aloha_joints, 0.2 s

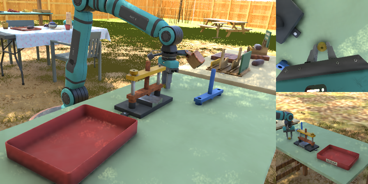R joints -12 7 101 0 72 -60, 699 147 25, 0 0 -100, -95 30 0, 29. Base. Camera 1402 -653 372, -70 63 -35, 65 76 6
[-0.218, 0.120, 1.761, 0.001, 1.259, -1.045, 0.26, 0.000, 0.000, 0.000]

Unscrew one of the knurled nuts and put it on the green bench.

[-0.218, 0.123, 1.776, 0.000, 1.239, -1.041, 0.00, 0.000, 0.000, 0.000]
